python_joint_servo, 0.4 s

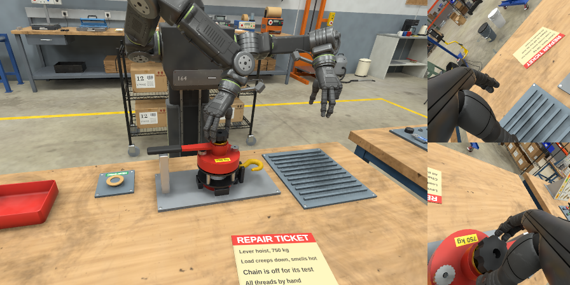R joints 126 -3 -126 102 -81 79 -36, 464 -3 186, 0 0 -100, 62 -79 0, 60, tips 13 3 105, 20 75 106, 5 76 106, -8 34 55, -18 33 50. L joints 120 80 -109 124 78 -65 38, 467 301 252, 0 0 -100, -98 17 0, 81, tips 13 11 103, 20 -89 104, 5 -90 105, -9 -33 56, -18 -33 50. Torso joints 705. Base. Camera 1068 -187 508, -84 24 -49, 25 97 4
right.servo_j([2.202, -0.060, -2.208, 1.780, -1.405, 1.385, -0.632])
right.gripper.move(0.060)
right.move_thumb(0.013, 0.003, 0.105)
right.move_index(0.020, 0.075, 0.106)
right.move_middle(0.005, 0.076, 0.106)
right.move_ring(-0.008, 0.034, 0.055)
right.move_little(-0.018, 0.033, 0.050)
left.servo_j([2.096, 1.399, -1.908, 2.172, 1.363, -1.142, 0.657])
left.gripper.move(0.081)
left.move_thumb(0.013, 0.011, 0.103)
left.move_index(0.020, -0.089, 0.104)
left.move_middle(0.005, -0.090, 0.105)
left.move_ring(-0.009, -0.033, 0.056)
left.move_little(-0.018, -0.033, 0.050)
torso.move(0.705)
base.move(0.000, 0.000, 0.000)

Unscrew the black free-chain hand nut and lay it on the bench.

right.servo_j([2.235, -0.174, -2.293, 1.643, -1.159, 1.406, -0.530])
right.gripper.move(0.059)
right.move_thumb(0.013, 0.002, 0.105)
right.move_middle(0.005, 0.076, 0.105)
left.servo_j([2.095, 1.399, -1.909, 2.174, 1.361, -1.139, 0.659])
left.move_thumb(0.013, 0.010, 0.103)
left.move_index(0.019, -0.089, 0.104)
torso.move(0.706)
